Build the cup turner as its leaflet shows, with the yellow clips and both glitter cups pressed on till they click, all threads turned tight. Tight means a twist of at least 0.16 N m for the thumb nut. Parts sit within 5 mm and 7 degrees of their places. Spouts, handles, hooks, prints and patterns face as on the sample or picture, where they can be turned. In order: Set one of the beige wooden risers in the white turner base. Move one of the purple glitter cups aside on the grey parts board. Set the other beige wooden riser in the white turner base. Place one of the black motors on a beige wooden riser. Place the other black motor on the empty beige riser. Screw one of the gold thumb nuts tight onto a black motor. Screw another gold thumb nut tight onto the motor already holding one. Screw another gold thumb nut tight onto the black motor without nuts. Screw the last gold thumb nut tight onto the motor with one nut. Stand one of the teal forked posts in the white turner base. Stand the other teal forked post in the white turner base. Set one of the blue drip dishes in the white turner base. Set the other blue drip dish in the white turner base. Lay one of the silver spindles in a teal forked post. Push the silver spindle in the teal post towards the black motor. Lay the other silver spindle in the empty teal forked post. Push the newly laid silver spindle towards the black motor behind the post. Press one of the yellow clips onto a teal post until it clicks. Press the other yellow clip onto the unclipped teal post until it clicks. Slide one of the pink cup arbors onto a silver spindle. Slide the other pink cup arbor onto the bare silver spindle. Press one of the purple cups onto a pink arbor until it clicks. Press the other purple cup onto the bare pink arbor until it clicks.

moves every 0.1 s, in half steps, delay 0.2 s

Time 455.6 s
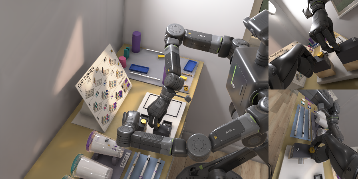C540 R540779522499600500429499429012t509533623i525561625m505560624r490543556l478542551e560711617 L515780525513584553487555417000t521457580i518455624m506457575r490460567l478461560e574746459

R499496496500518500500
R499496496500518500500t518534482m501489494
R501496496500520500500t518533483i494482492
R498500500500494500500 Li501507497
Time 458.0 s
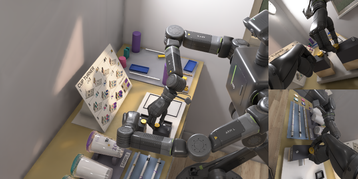C540 R539779522499600500422499438032t516523624i522574625m506567623r490541558l478542553e560712615 L515781524513584553487555417000t521456580i517451625m506457575r490460567l478461560e574746459

Rm500497500r500500502l500499502 Li499507497
Ri500499500r500500502l500500502
R500500502r500500502
Rr500500502 Li500507497
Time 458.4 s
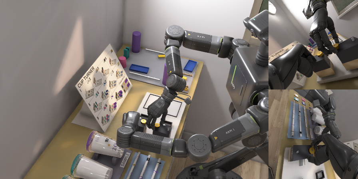C540 R539779522500600500422500438040t515519624i523574625m507575625r490540562l478540558e560712615 L515781524513584553487555417000t521456580i517451625m506457575r490460567l478461560e574746459

Rr500500502 Li500508497
Rr500500502l501499501
hold
R497488503
R499466506
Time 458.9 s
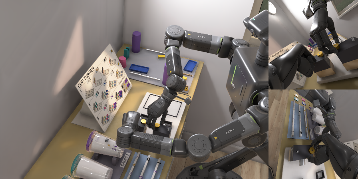C540 R540779522500600500422500438039t515519624i523574625m507574625r490540565l479539560e560712615 L515781524513584553487555417000t521456580i517451625m506457575r490460567l478461560e574746459

R499446514500494502500
R502436527500484502500
R506450545502474500500
R509480560500466498500
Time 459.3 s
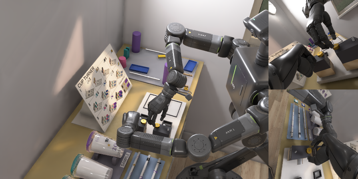C540 R540772524499600500423499436039t515519624i523574625m507574625r490540566l479539560e560709617 L515781524513584553487555417000t521456580i517451625m506457575r490460567l478461560e574746459

R511506570500460498500e533496579 Li500508497
R510520574500458500500
R510518572500456500500
R511520570500456498500
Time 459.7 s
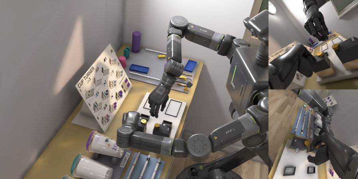C540 R542769535499600500440500420039t515519624i523574625m507574625r490540566l479539560e565706630 L515781525513584553487555417000t521456580i517452625m506457575r490460567l478461560e574746459

R511518570500456498500
R511518570500458500500
R510518572500456500500
R510518572500456500500
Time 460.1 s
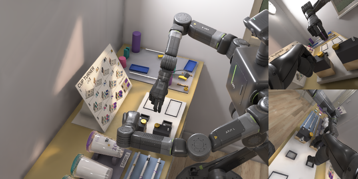C540 R544772548499600500464500407039t515519624i523574625m507574625r490540566l479539560e572708643 L515781525513584553487555417000t521456580i517453624m506457575r490460567l478461560e574746459

R510520572502456500500
R511520570502456500500
R513518569502456499500 Li500506498
R515518567500456498500
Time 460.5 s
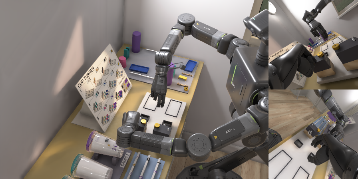C540 R546776562499600500492500400039t515519624i523574625m507574625r490540566l479539560e580713653 L515781525513584553487555417000t521456580i517453624m506457575r490460567l478461560e574746459

R520518566500456500500e526516522
R522518565500456500500e526508522 Li499505498
R526520564502456500500 Li499504498
R531518563502456499500
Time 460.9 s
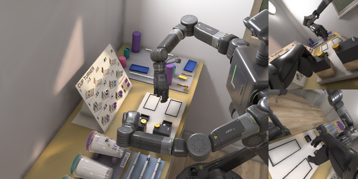C540 R550779575499600499520499402039t515519624i523574625m507574625r490540566l479539560e586718659 L515781525513584553487555417000t521456580i517453624m506457575r490460567l478461560e574746459

R536518560502456499500
R539518560500456498500 Li500505498
R542518557500458500500
R545518555500458500500
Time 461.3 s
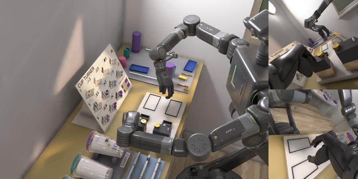C540 R556783587499600500547500412039t515519624i523574625m507574625r490540566l479539560e590719662 L515781525513584553487554417000t521456580i517454624m506457575r490460567l478461560e574746459

R549518556502456500500
R551518555502456499500
R551518555502458499500e527496516 Li499504498
R551518555500458498500
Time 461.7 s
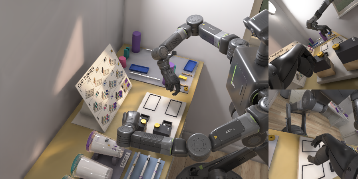C540 R565786598499600499570500429039t515519624i523574625m507574625r490540566l479539560e596721666 L515781525513584553487554417000t521456580i517454624m506457575r490460567l478461560e574746459

R549518554500456500500
R549518552500456498500
R551518555502456499500 Li499503498
R551518555502458499500 Li499502498
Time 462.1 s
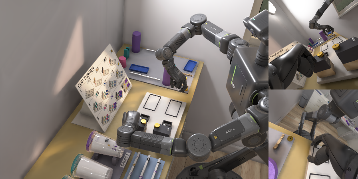C540 R575790609499600499587500451039t515519624i523574625m507574625r490540566l479539560e602720669 L515781525513584553487554417000t521456580i517454624m506457575r490460567l478461560e574746459

R551518555502458500500
R549518552502458500500 Li498501499
R543514547500462498500
R535512537500470498500 Li498500499
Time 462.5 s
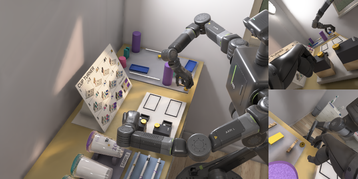C540 R585794620499600500597501478039t515519624i523574625m507574625r490540566l479539560e609721673 L515781525513584553487554417000t521456580i517454624m506457575r490460567l478461560e574746459

R521508523500482498500 Li498500499
Li498499499
Li497499500
L502528499i497498500
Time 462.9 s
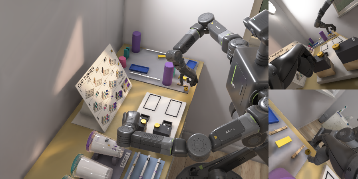C540 R592796627500600499600500495039t515519624i523574625m507574625r490540566l479539560e615721675 L515781525513584553487554417000t521456580i517453624m506457575r490460567l478461560e574746459

Li497497500
Li497497500
Li496496500
R498500500
R498510500500498500500 Li496496500
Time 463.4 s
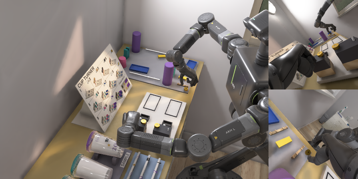C540 R592796627500600500600500496039t515519624i523574625m507574625r490540566l479539560e615721675 L515781525512584553487554417000t521456580i517452625m506457575r490460567l478461560e574746459

R496526499 Li496496500
R497540497500498498500 Li496495500
R497544497 L501528502
R498536500
R498520500 Li496495500
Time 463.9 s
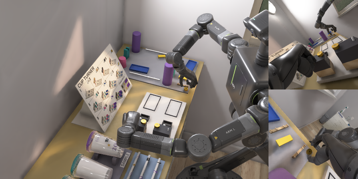C540 R591800626500600500600500496039t515519624i523574625m507574625r490540566l479539560e613722674 L515781524512584553487554417000t521456580i517451625m506457575r490460567l478461560e574746459

hold
hold
Rt500505500i500495500m500495500 Li496495500
Rt500510500i500489500m500490500
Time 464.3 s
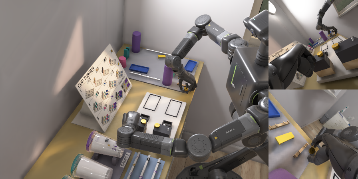C540 R592805626500600500600500497039t515519624i523574625m507574625r490540566l479539560e612724673 L515781524512584553487554417000t521456580i517450625m506457575r490460567l478461560e574746459

Rt500511500i500488500m500489500
Rt500511500i500494500m500490500
Rt500505500i500503499m500496500 Li496495500
Rt500506498i500496499m499498499l500500499
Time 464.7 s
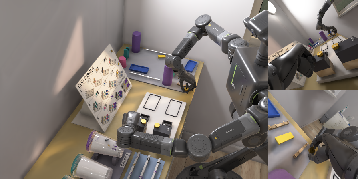C540 R592805626500600500600500497021t515528624i524564626m507564625r490540566l479539560e612723673 L515781524512584553487554417000t521456580i517450625m506457575r490460567l478461560e574746459

Rt502521492i498487496m499491495r500501498l500500498
Rt503533485i497480494m499484492r500500497l501500497 Li496495500
Rt502526490i498486495m499487494
Rt502527489i498484495m499486494r500500497l501501497 Li496494500
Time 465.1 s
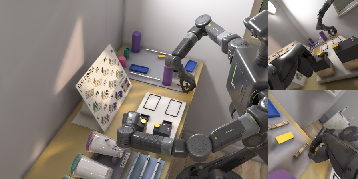C540 R592805626500600500600500497017t516530624i523563625m506563625r490540565l479539559e612723673 L515781524513584553487554417000t521456580i517450625m506457575r490460567l478461560e574746459

Rr500500497
Rt503528488m500485493l500500498
Rt503529488i498483494r500500497l500500498
Rt503530487l500500498
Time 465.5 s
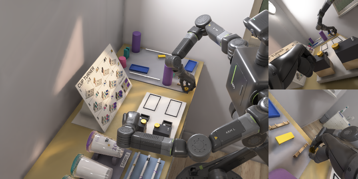C540 R592805626500600500600500497016t515531624i524563625m505562624r490540561l479540555e612724673 L515781524513584553487554417000t521456580i517450625m506457575r490460567l478461560e574746459

Rm500484493r500501497l500501498
Rt503531486i496483493l500501498
R496502499t504532486r500501498
Rt503526490i497488496m499486494l500501498
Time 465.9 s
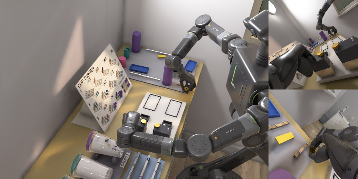C540 R592805626500600500600500497015t515531624i525561625m506563625r490541558l479540553e612724673 L515781524513584553487554417000t521456580i517450625m506457575r490460567l478461560e574746459

R496500499t503525490r499501499
Rt504529488i498486495m499484493l500501499
Rt504532486i497484494m499483492r499501499
R496498499t503525490i498488496m499486494r500501499
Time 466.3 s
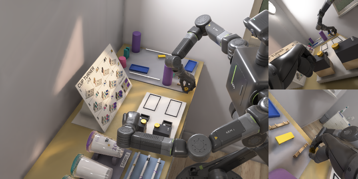C540 R592805626500600500600500497016t515531624i524561625m507563625r490541557l478541551e611724673 L515781524512584553487554417000t521456580i517450625m506457575r490460567l478461560e574746459

R497478497500502500500t503523491i498489496m498487494
R494458490500506500500r500501499e502484500
R488450471500518500500
R479456450502532500500
